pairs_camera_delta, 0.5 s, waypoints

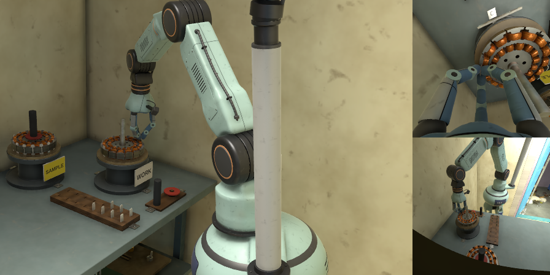R -217 -8 1755, -7 91 40, -99 -1 -13, 2, tips 0 -9 147, 6 3 145, -10 6 147. Base. Camera 806, 7 -93 -37

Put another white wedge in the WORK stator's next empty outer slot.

position x=+4 y=-13 z=-6 rotation rx=+3.0 ry=-12.9 rz=-0.3 grip=+16 thumb thumb_x=+0 thumb_y=-10 thumb_z=-1 index index_x=+10 index_y=+6 index_z=+1 middle middle_x=-5 middle_y=+3 middle_z=+0 | base forward=+0 left=+0 turn_left=+0.0
